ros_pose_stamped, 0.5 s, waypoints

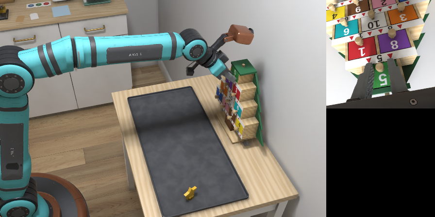R 906 94 278, 70 6 -71, -8 100 0, 24. Camera 487 -849 1050, 13 72 -68, 98 -18 -1
pose: {position: {x: 0.9055, y: 0.0941, z: 0.2782}, orientation: {x: -0.040, y: 0.924, z: 0.015, w: 0.379}}
gripper: {position: 0.0243}

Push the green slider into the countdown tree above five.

pose: {position: {x: 0.8566, y: 0.0723, z: 0.2680}, orientation: {x: -0.007, y: 0.925, z: 0.001, w: 0.379}}
